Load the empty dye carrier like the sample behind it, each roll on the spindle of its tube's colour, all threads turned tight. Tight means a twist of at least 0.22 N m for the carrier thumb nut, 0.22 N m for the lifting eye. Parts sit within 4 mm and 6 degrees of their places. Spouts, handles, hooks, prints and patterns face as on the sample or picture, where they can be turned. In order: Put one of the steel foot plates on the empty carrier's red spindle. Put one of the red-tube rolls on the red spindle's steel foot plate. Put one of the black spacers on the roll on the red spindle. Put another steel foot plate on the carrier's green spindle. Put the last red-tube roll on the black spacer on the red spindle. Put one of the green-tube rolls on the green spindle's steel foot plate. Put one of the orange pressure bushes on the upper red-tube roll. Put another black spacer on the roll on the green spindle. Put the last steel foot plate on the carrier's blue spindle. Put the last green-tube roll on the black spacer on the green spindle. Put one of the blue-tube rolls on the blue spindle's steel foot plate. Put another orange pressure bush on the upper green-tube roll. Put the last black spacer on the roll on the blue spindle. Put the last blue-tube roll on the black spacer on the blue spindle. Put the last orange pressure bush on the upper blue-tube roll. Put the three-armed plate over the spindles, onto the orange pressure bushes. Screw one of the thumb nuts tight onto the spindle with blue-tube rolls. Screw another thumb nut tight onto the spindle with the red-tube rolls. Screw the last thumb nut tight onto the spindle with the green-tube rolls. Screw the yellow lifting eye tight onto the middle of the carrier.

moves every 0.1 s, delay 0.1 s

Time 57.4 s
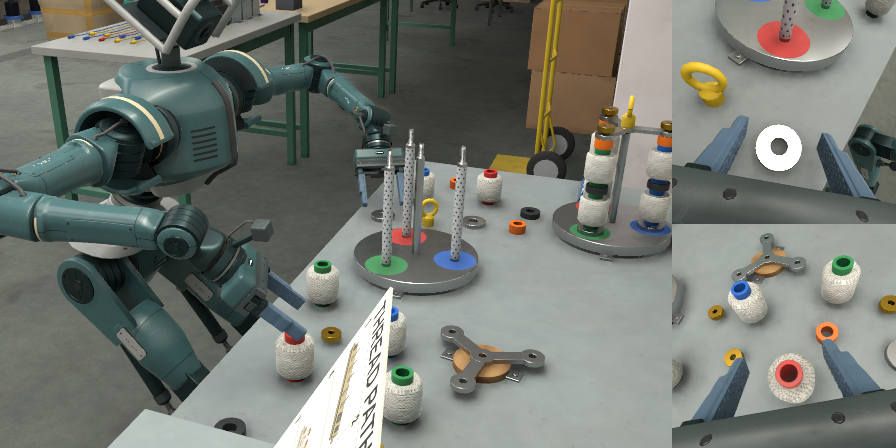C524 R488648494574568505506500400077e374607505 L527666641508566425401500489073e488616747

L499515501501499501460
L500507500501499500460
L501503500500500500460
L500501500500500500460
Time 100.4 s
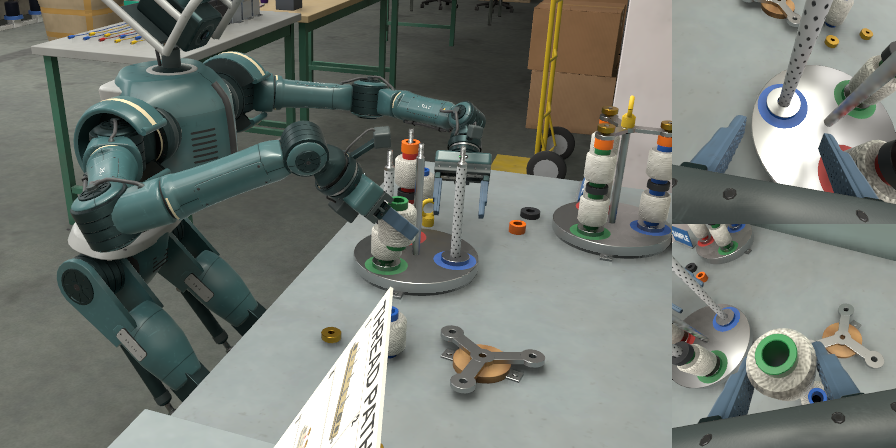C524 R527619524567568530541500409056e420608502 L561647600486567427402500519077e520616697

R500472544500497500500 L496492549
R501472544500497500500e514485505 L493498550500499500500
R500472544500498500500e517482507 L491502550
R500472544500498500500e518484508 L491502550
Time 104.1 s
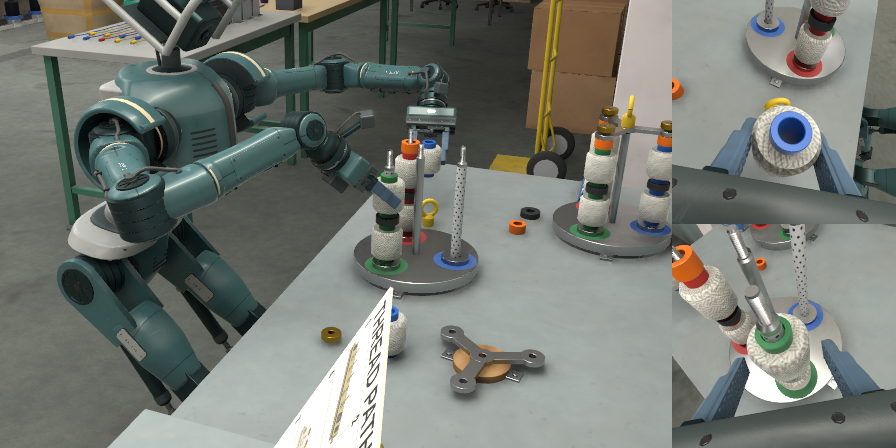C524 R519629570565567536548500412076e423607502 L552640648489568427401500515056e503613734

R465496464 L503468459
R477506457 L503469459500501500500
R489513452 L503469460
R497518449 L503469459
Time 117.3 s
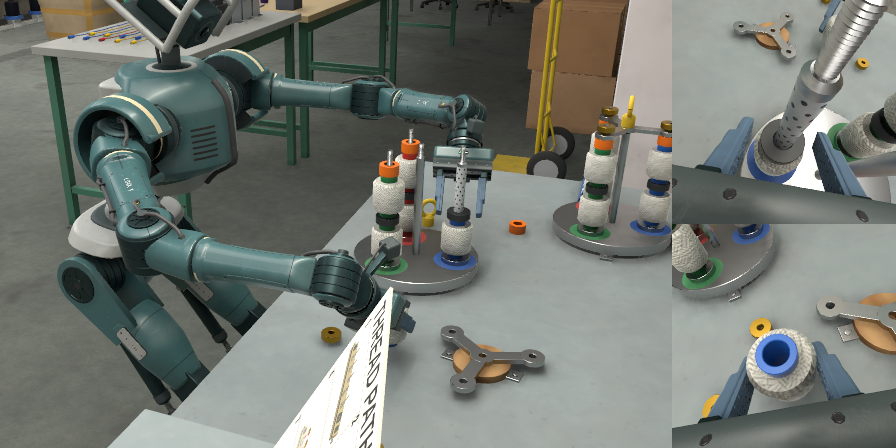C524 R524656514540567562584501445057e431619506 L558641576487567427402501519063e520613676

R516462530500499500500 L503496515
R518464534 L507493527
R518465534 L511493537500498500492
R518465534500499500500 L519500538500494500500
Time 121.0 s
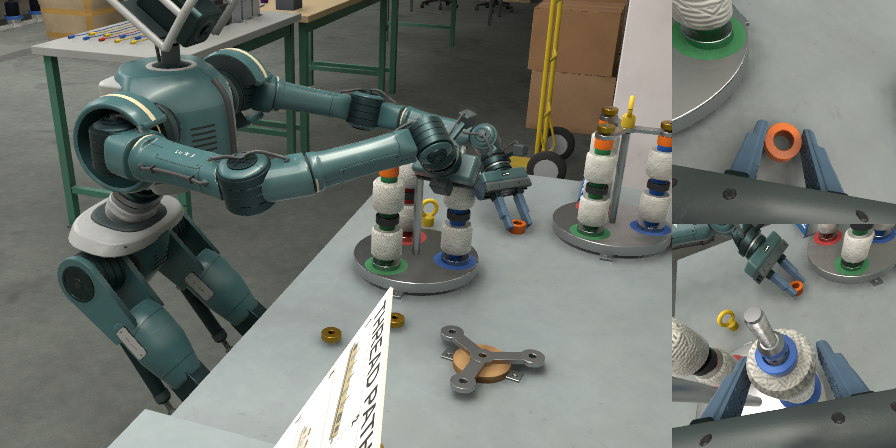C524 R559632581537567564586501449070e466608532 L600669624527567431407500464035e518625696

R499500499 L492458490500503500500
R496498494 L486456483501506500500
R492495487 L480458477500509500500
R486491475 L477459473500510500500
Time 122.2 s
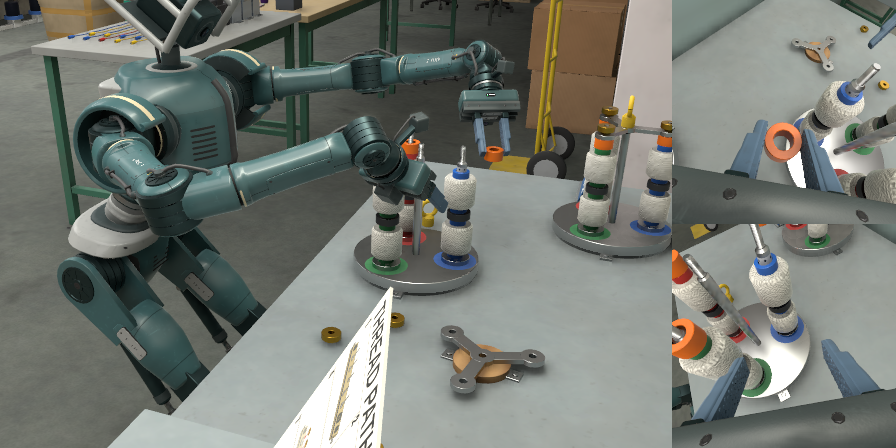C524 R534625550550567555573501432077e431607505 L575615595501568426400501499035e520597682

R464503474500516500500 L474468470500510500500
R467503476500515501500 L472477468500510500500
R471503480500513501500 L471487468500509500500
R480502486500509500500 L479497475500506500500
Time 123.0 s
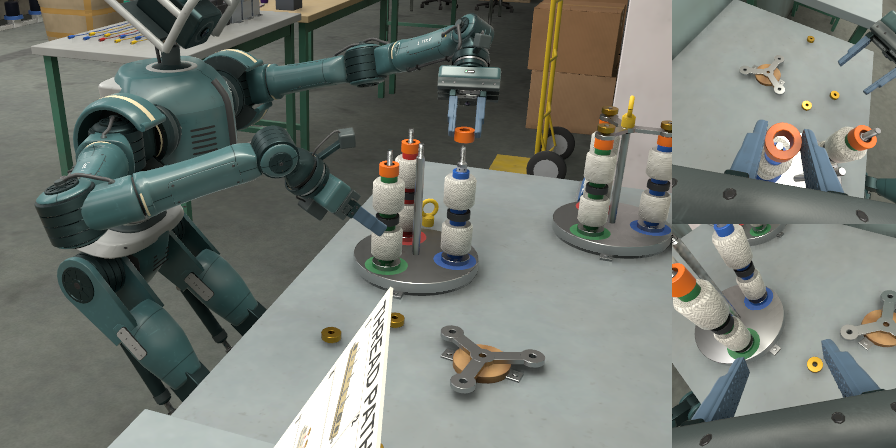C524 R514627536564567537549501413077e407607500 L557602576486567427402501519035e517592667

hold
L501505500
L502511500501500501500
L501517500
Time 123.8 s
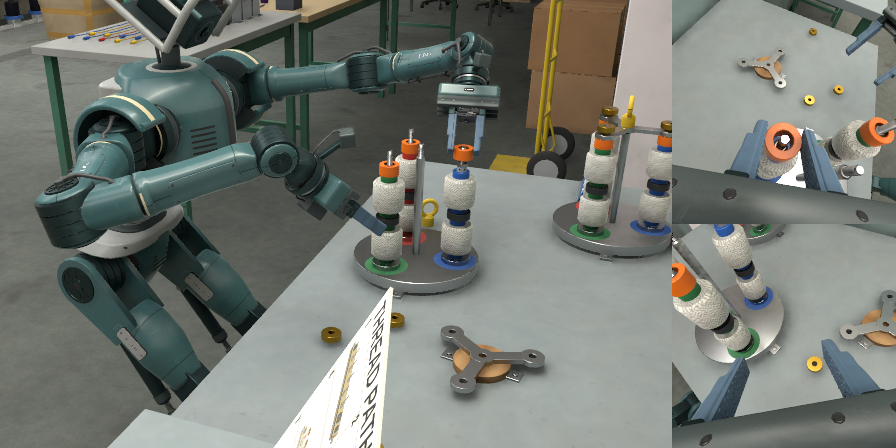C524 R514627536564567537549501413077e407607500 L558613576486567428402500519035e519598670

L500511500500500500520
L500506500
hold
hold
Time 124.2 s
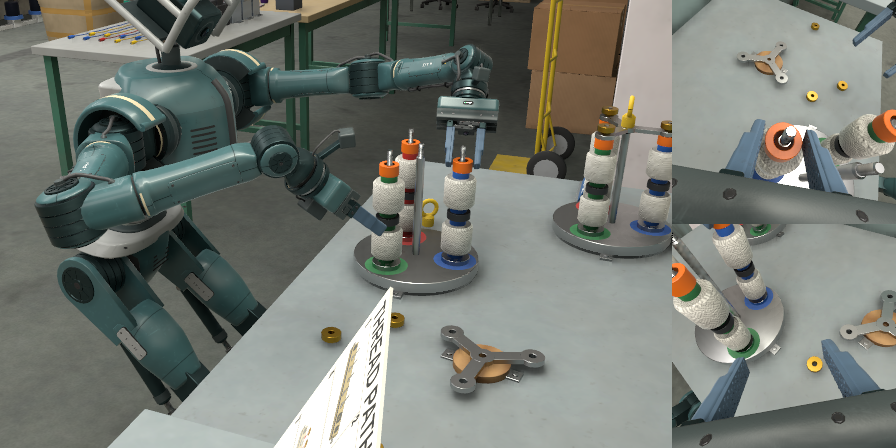C524 R514627536564567537549501413077e407607500 L558617576486567428402500519049e519600671

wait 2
L500500500
hold
L500500502
L501498508
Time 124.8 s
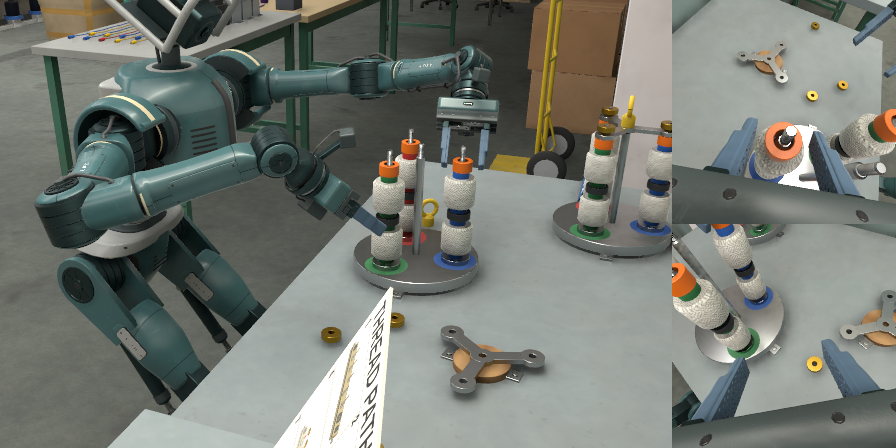C524 R514627536564567537549501413077e407607500 L558617576486568428402500519055e519600671

L503495518
L505492532500499500500
L506490545500497500500
L502492551500492500500
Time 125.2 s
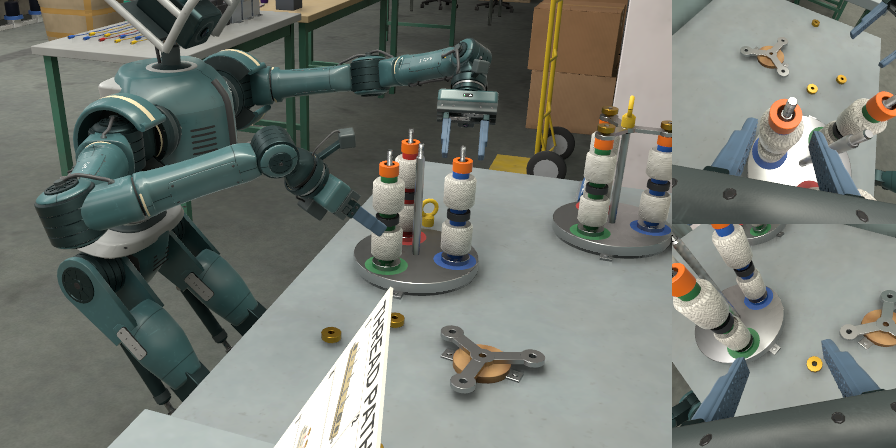C524 R514627536564567537549501413077e407607500 L560614589488568427401500517055e520600683

L496496552500487500500
L493499554500485500500
L492500554500484500500
L492499553500484500500e478500557
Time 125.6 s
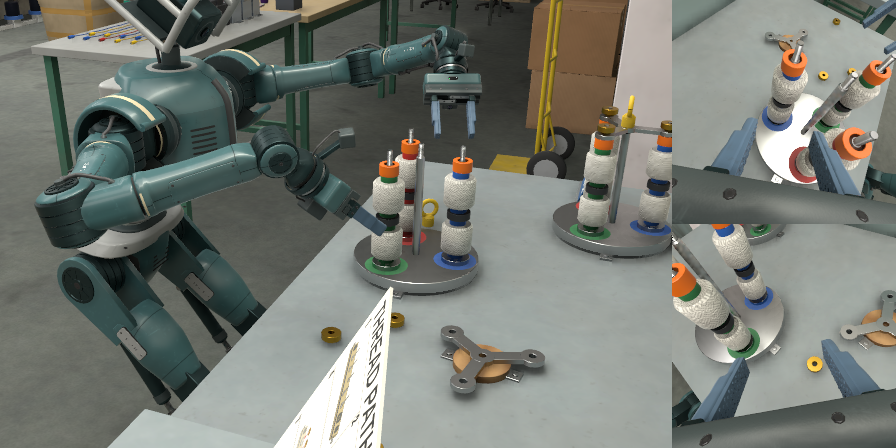C524 R514627536564567537549501413077e407607500 L558613613504567426400500494055e516602711

L492498553500485500500e475498551
L493499550500486501500e474499544
L494500544501487501500
L496500532501491500500
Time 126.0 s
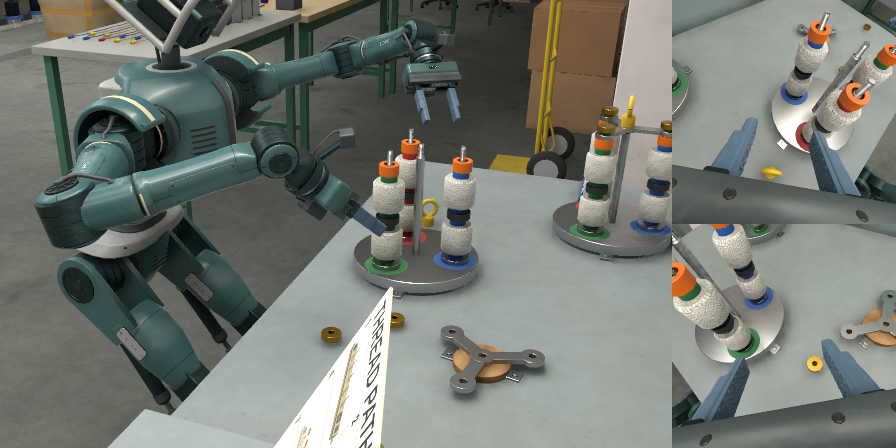C524 R514627536564567537549501413077e407607500 L555612634520567429404500472055e504602732

L498499519500495500500
L499499508
L499500502500499500500
L500500500
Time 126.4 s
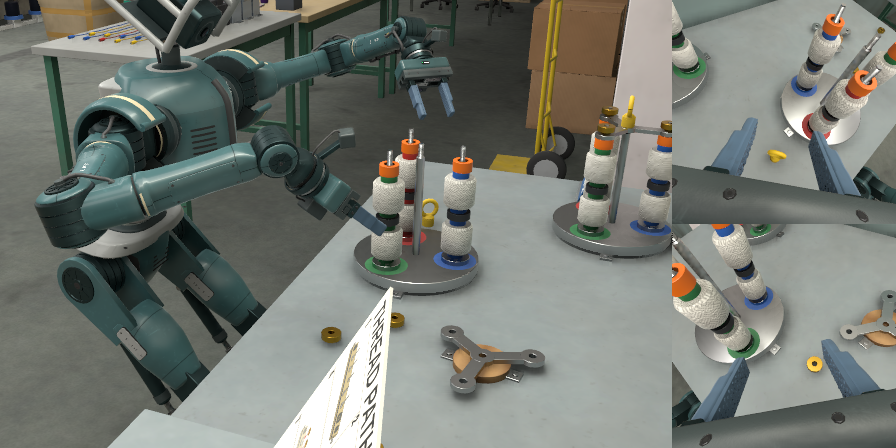C524 R514627536564567537549501413077e407607500 L554612639524567430405500468055e501602736

hold
hold
R500496500e499494500 L500496500e501495499
R500489500e499487500 L500489500e500489500
R500482500e500481500 L500482500e501481499
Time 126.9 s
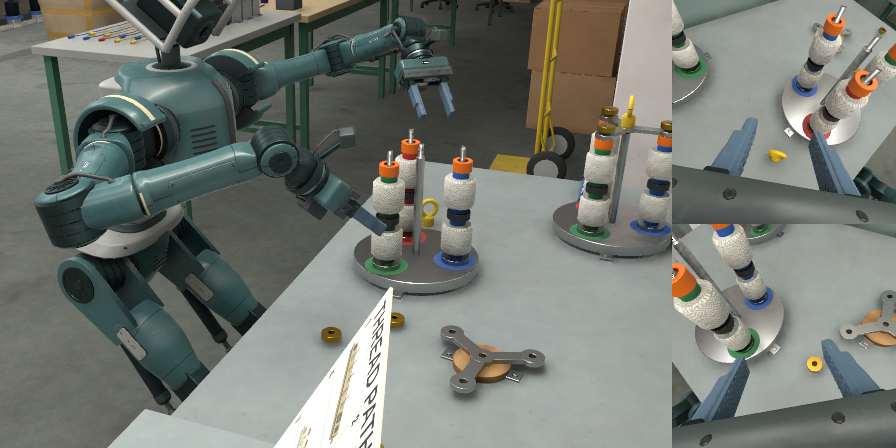C524 R514625536564567537549501413077e407604500 L554611639524567430405500467055e501600736

R500476500e500478500 L500476500e501478499
R500472500e501476500 L500472500e501475498
R500477500e501480500 L500477500e501479499
R500480500e500481500 L500480500e501480499
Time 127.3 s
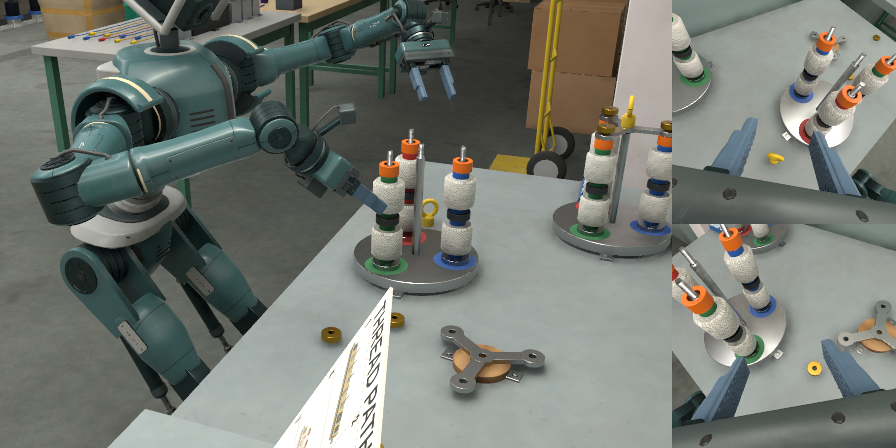C524 R514615536564567537549501413077e407595500 L554600639524567430406500467055e501590735

R500480500e499479500 L500481500e500479500
R500480500e499479500 L500480500e500479500
R500480500e500480500 L500480500e500480500
R500480500e500480500 L500481500e500480500
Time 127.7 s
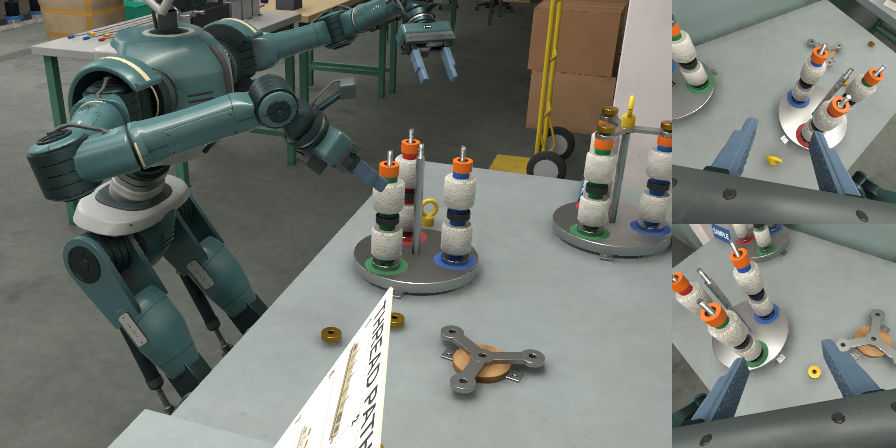C524 R514606536564567537549501413077e407586500 L554591639524567430405500467055e501581735

R500485500e499481500 L500485500e499481501
R500493500e498487500 L500492500e499487501
hold
L500500500
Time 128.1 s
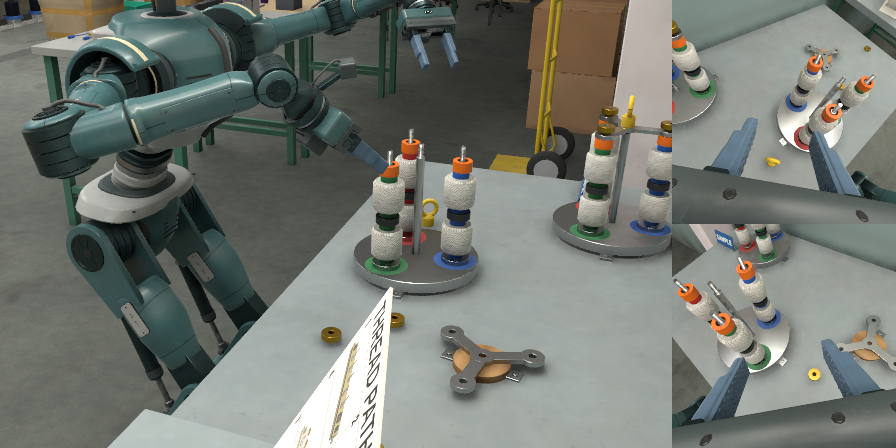C524 R514601536564567537549501413077e407580500 L554586639524567430405500467055e501576736

hold
hold
R500499500
B505497500
B518492500
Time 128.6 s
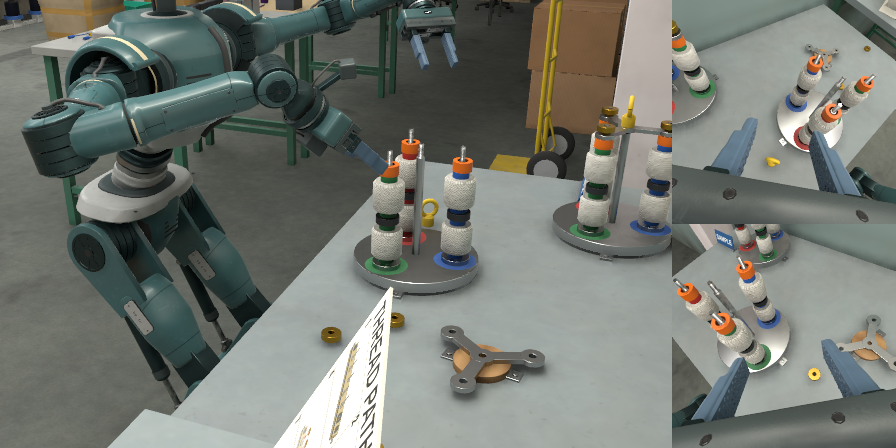C524 R514601536564567537549501413077e407580499 L554586639524567430405500467055e501576735

B533487500
B544483500
B547482501
B542484501
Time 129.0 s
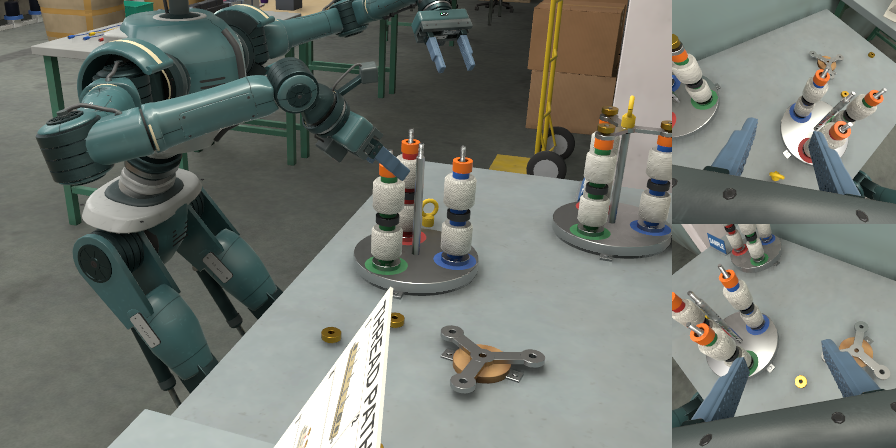C524 R526601525564567537549501413077e421580487 L566586628524567430406500467055e515576723

B531488500
B515493500
hold
hold
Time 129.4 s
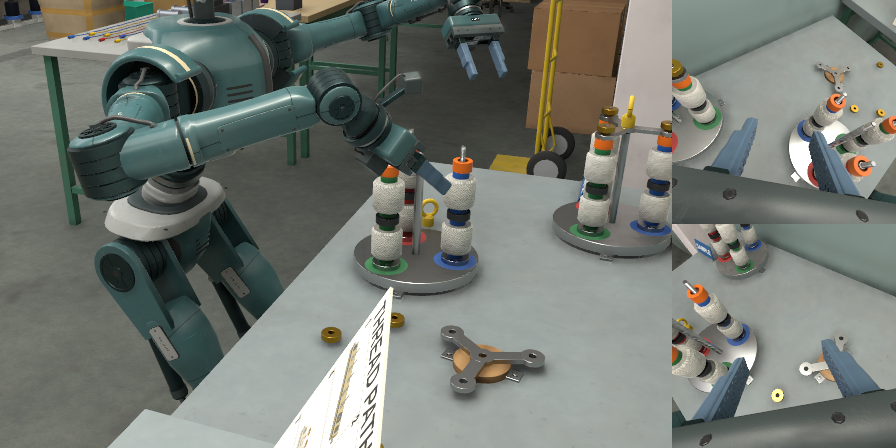C524 R536601516564567537550501413077e428580480 L576586620524567430406500467055e522576716

hold
hold
hold
hold
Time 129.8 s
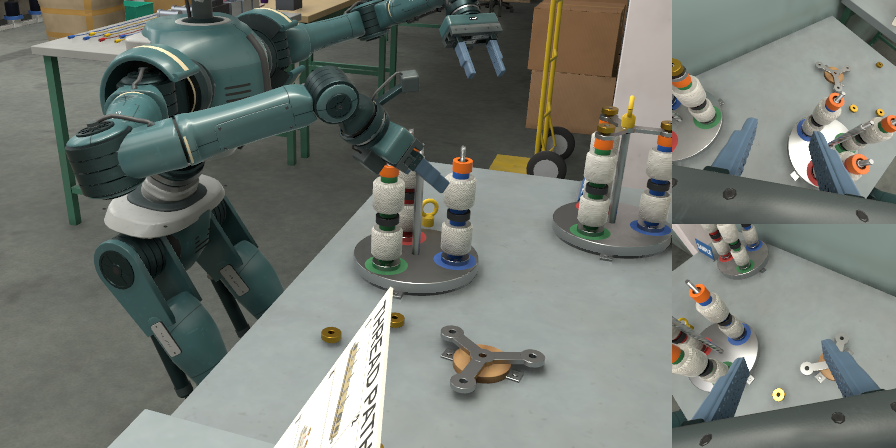C524 R535601517564567537550501413077e427580481 L574586621524567430406500467055e521576717

hold
R502505498499499502463
R503510497498497504500
R506520494496495506500
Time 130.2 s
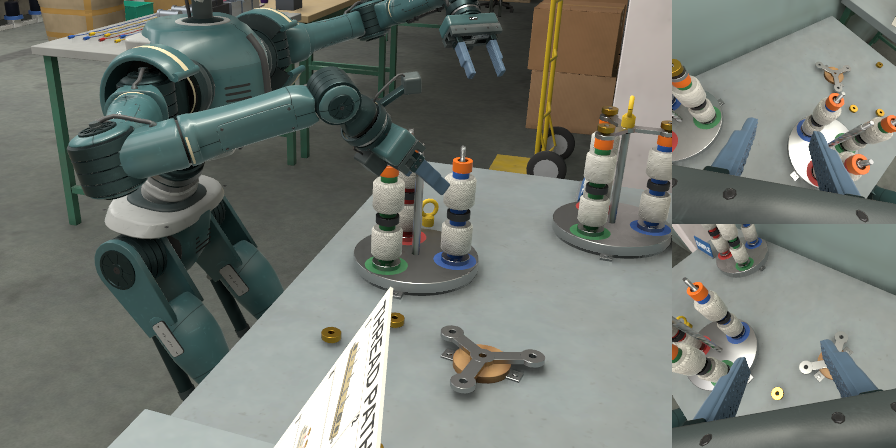C524 R535603516561570537551501414065e429581481 L574586621524567430406500467055e521576717

R509528491494493509500
R511534489492492511500
R512536488491491512500
R512536487490491512500
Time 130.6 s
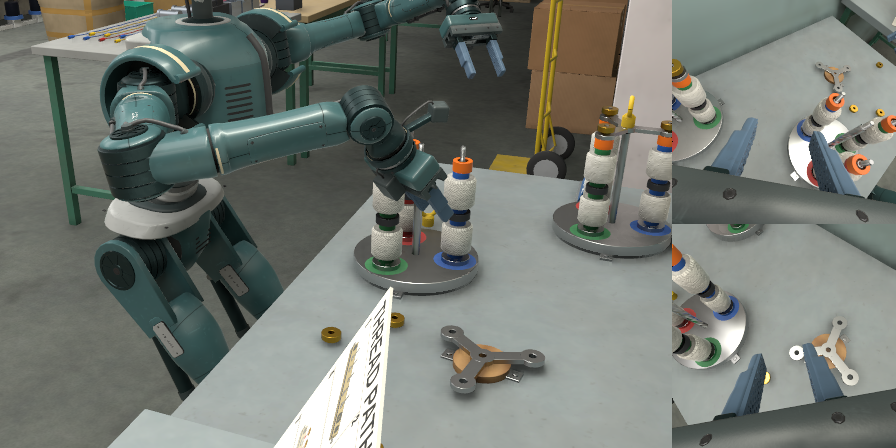C524 R540617512545582536561501421040e441582483 L574586621524567430406500467055e521576717

R512536487490491512500
R512536487490491511500
R512537486489491511500
R513535486488491510500
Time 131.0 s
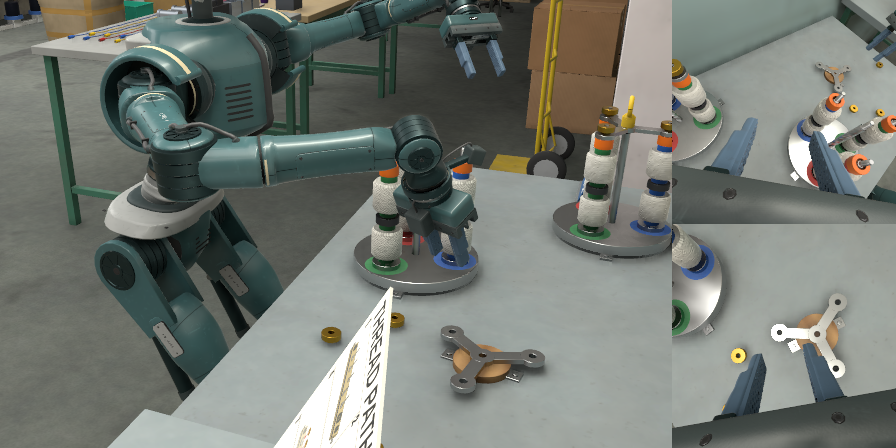C524 R545633506525593527572501430040e456584488 L574586620524567430406500467055e521576717

R513536486488491510500
R512535486488491510500
R513534485488491509500
R513532486488492508500
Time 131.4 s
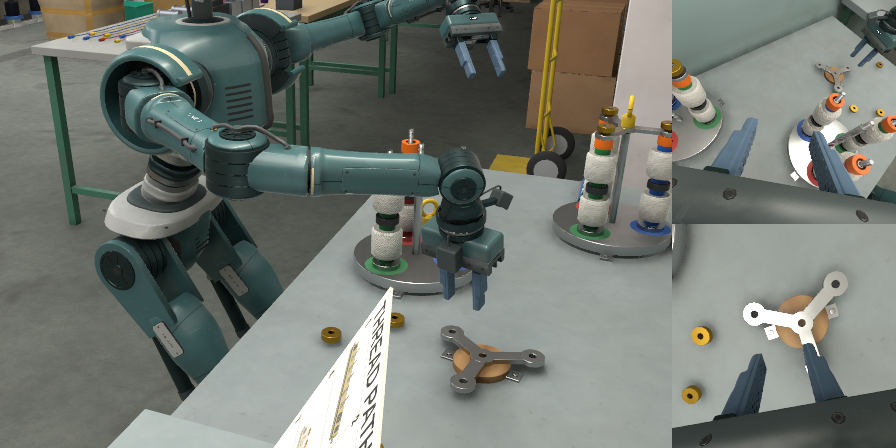C524 R550646500510598515580501440040e467586494 L574586620524567430406500467055e521576717

R511529488489493507500
R508520491492495504500
R505512493495497502500
R502506496497498501500
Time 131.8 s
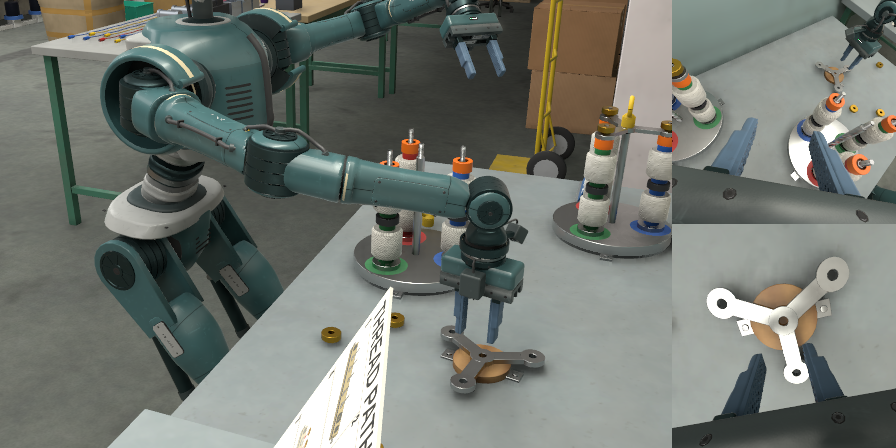C524 R554658495499600501586501448040e481591506 L574586621524567430406500467055e521576717

hold
hold
hold
R500506499
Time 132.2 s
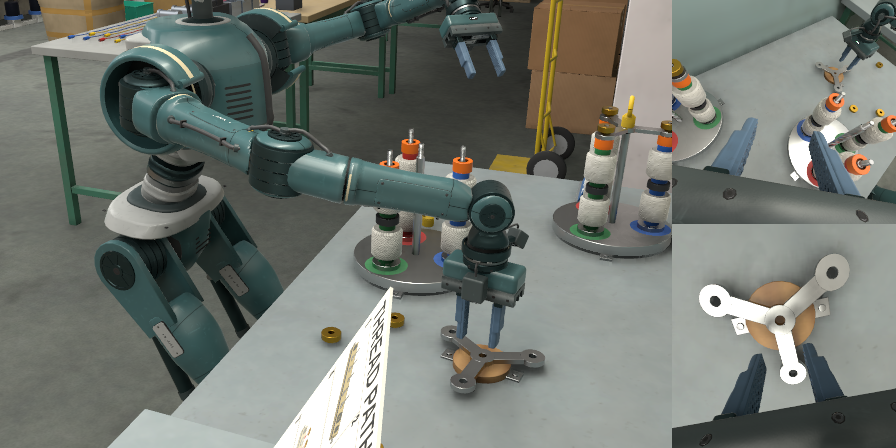C524 R554658495499600500586501449040e481591507 L574586620524567430406500467055e521576717

R500513499
R500521499500501500500
R500525499
R500522500
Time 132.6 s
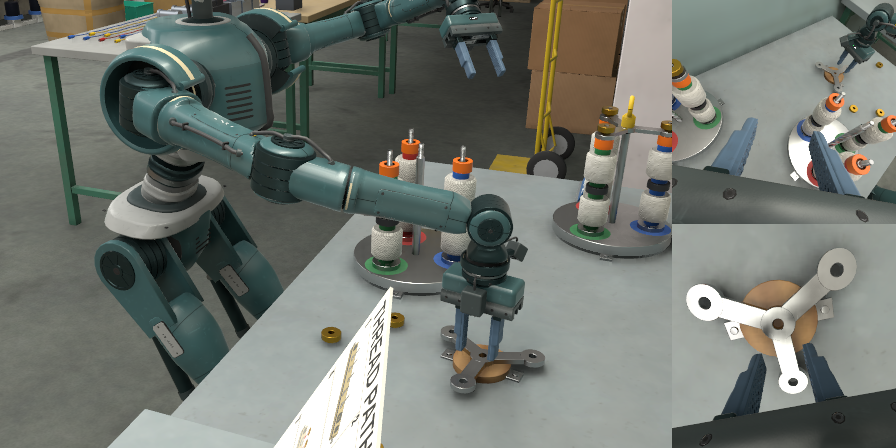C524 R554666495499600500586501448040e482595509 L574586621524567430406500467055e521576717

R500515500500500500460
R500508500
R500503500
hold
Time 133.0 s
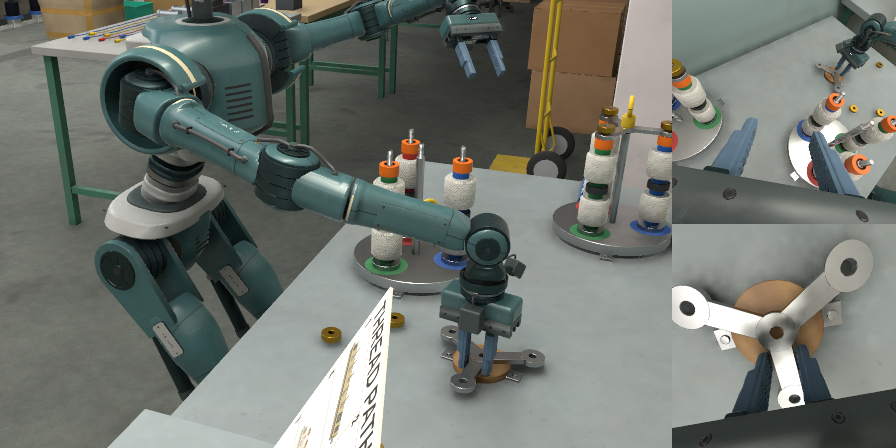C524 R554671495499600500586501448022e483597511 L574586621524567430406500467055e521576717

hold
hold
R500499500
R500492500
R500483501
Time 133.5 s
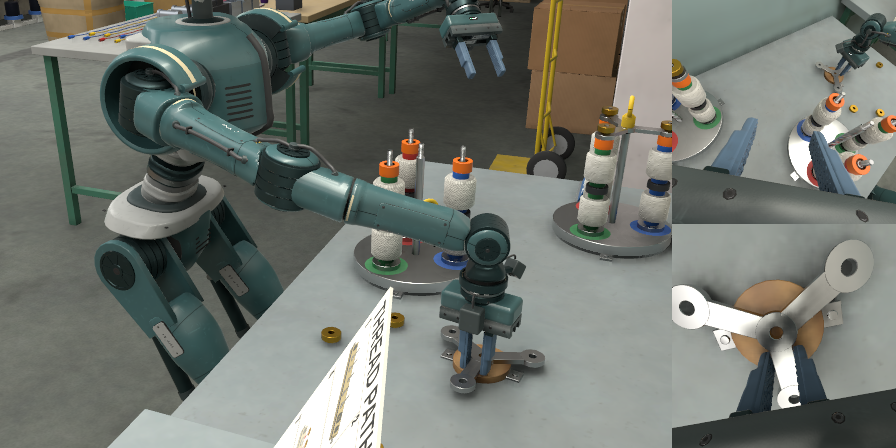C524 R554670495499600500586501448021e483597510 L575586620524567430406500467055e521576717

R500468506500501499500
R498456513501502499500
R494455523501503500500e487474483
R492460532501504500500e488475486
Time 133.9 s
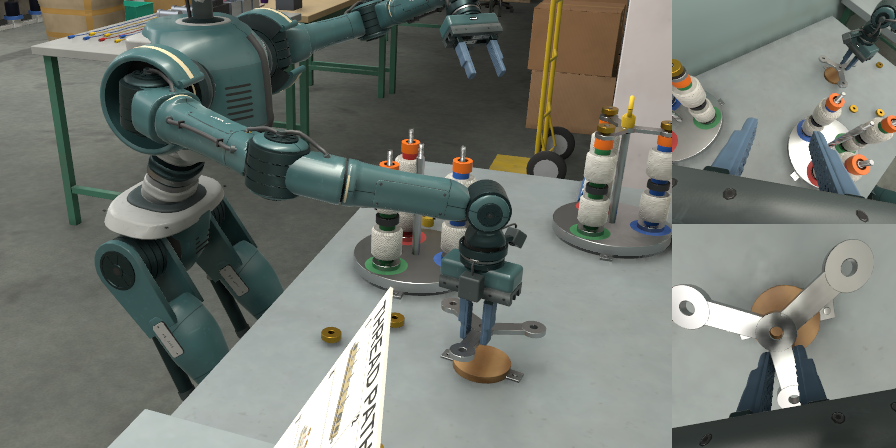C524 R553654500500600500584500446021e478588504 L574586620524567430406500467055e521576717

R491463536500505500500
R492462537501505500500
R492463538501505500500
R492464538501504500500
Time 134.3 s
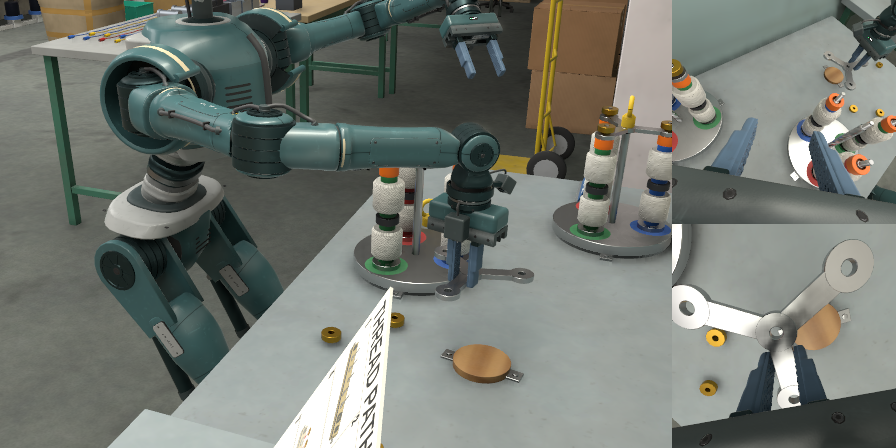C524 R549638516499600500580500440021e475579501 L574586620524567430406500467055e521576717

R492464537501504500500
R492463537501504500500
R491463537500505500500
R491464537500505500500
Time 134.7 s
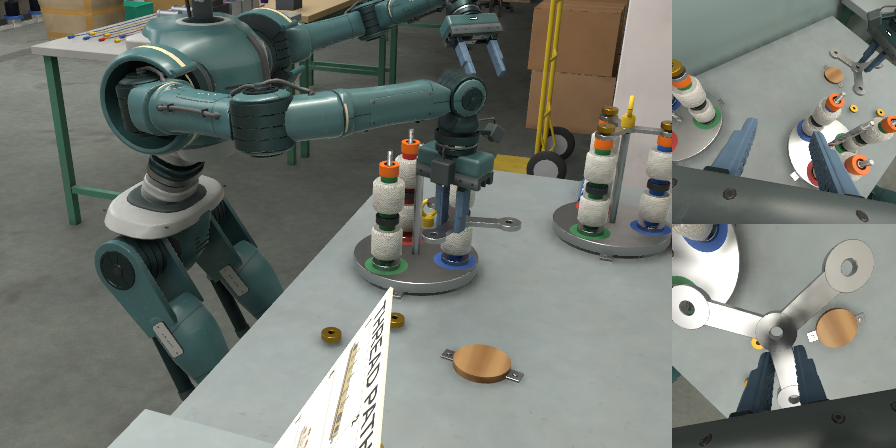C524 R545623532499600499575500434021e476572503 L574586620524567430406500467055e521576717

R491464538501504500500
R492465538501504499500
R491470541500504499500
R489475545500504500500
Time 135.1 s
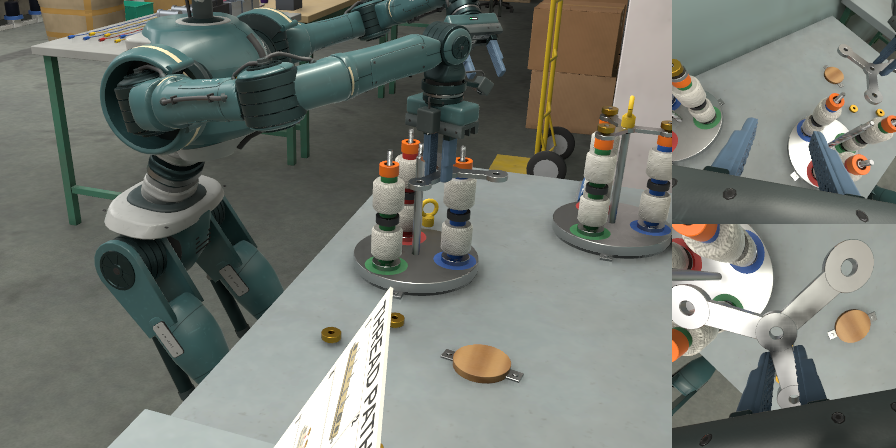C524 R542609549500600500571500429021e479564508 L574586620524567430406500467055e521576717

R489483548501504500500e510487518
R489491549501505500500e511488520
R489499548500505500500
R489502545500504500500
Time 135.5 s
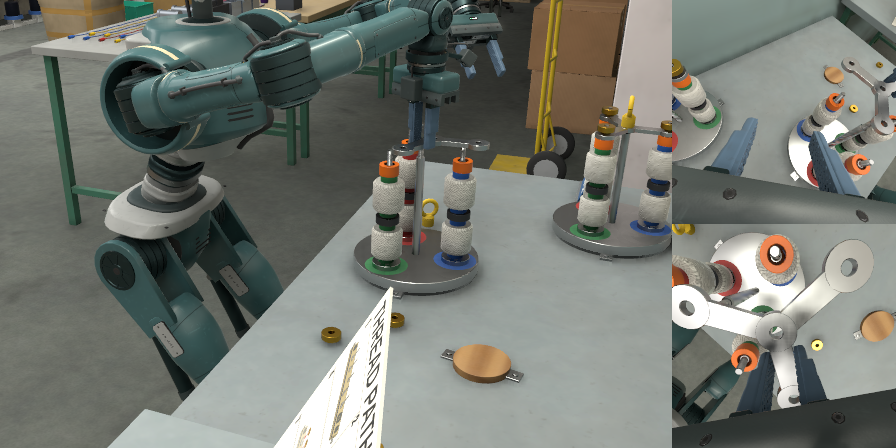C524 R537605570499600499566500424021e485559517 L574586620524567430406500467055e521576717

R492503534501503500500
R495502521501503499500
R498500509
hold
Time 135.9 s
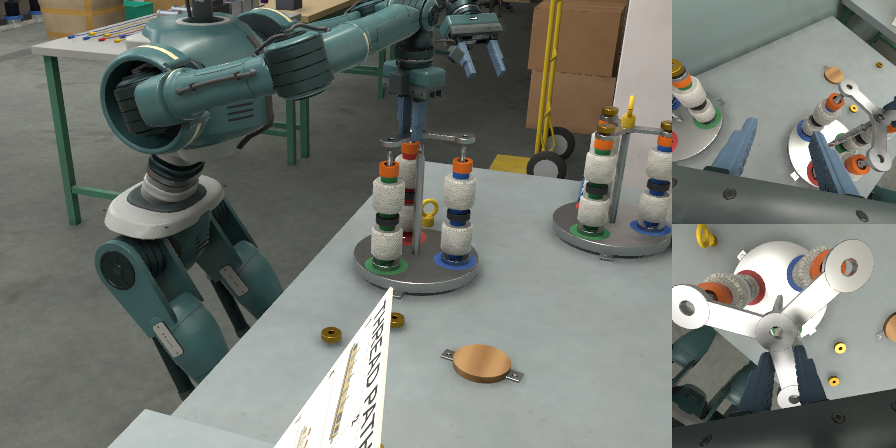C524 R534606581500600500562500422021e488559522 L574586620524567430406500467055e521576717

hold
R500499500
R500500500
R500503500
R500507500501500500500
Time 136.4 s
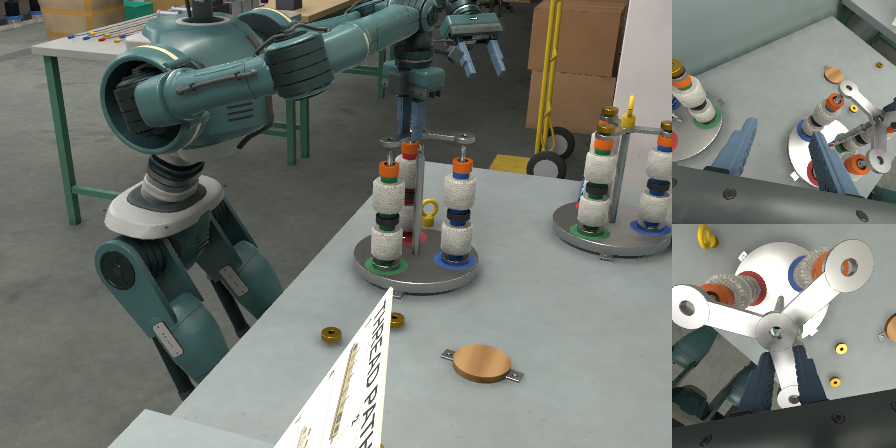C524 R534607581500600500563500422021e488559522 L574586621524567430406500467055e521576717

R500509500
R500509500
R500510500
R500511500
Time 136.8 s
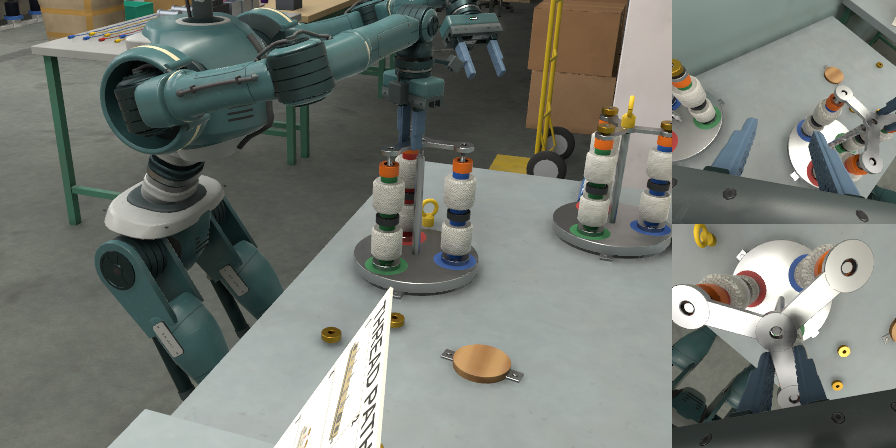C524 R534611581499600501563501422021e488562521 L574586621524567430406500467055e521576717

R500510500
R500508500
R500504501
R500502501500500500518
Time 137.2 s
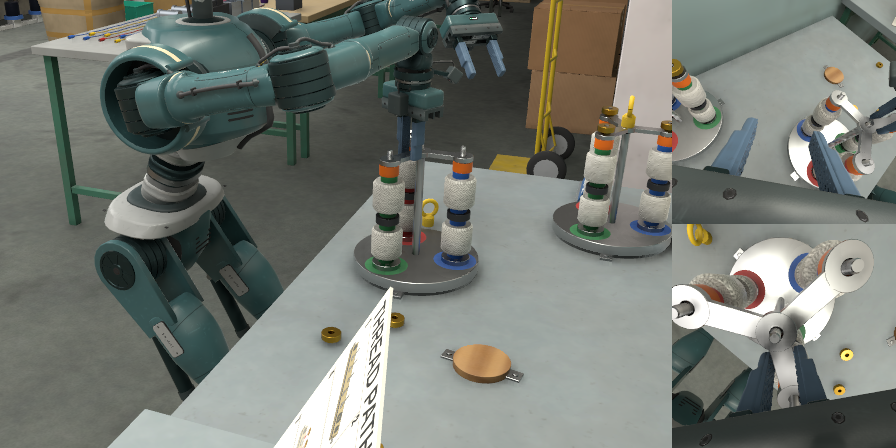C524 R534615581499600500562501422021e488564521 L574586621524567430406500467055e521576717

hold
hold
hold
R500499500
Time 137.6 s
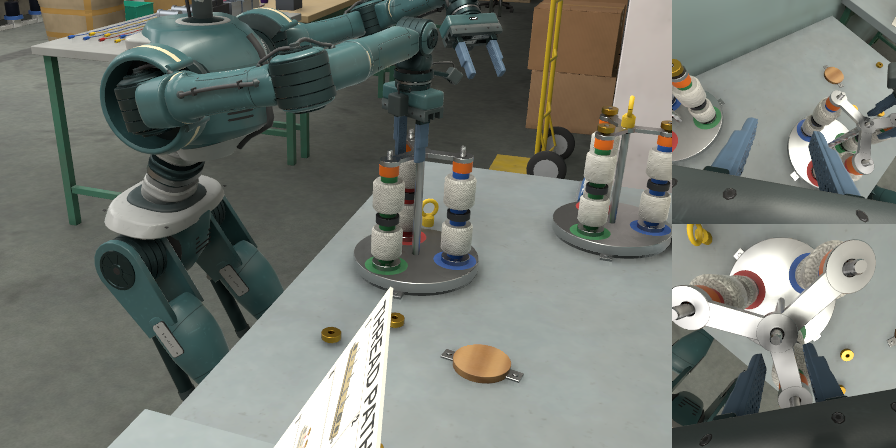C524 R534616581499600500563501422039e489564521 L574586621524567430406500467055e521576717

R500492500
R499484499500499500500
R497477495500494500500
R494474488500489500513
